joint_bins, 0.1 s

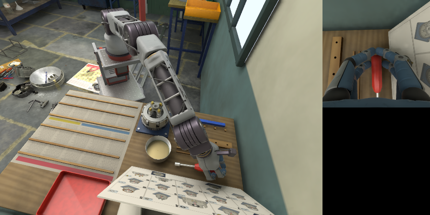R joints -1 71 40 36 52 18, 1154 127 49, 34 47 -82, 81 -59 0, 0, tips 19 -8 146, 18 5 146, -18 21 146, -18 -20 147. Torso joints 391. Camera 1223 -175 626, -56 31 -77, 43 90 5

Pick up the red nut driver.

129 121 133 126 131 129 0 128 128 128 128 128 128 128 128 128 128 128 128 128
